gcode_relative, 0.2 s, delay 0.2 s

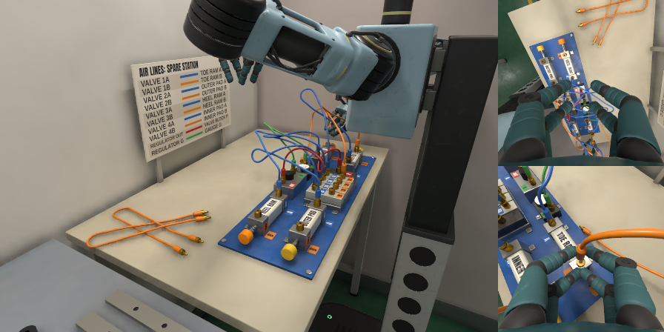R 269 -357 120, 40 55 -73, 82 -58 1, 7, tips 19 -11 129, 19 12 130, -19 4 130, -19 -5 130. L 346 200 396, 0 0 -100, 96 -28 0, 26, tips 18 21 131, 19 -21 131, -19 -21 131, -19 21 131. Base. Camera -52 839 495, 47 -79 -40, -86 -51 -2

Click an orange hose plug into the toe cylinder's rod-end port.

T1 G91 G1 X0.0 Y0.0 Z0.0 A0.0 B0.0 C0.0 S0.0
T2 G91 G1 X0.3 Y-0.2 Z0.0
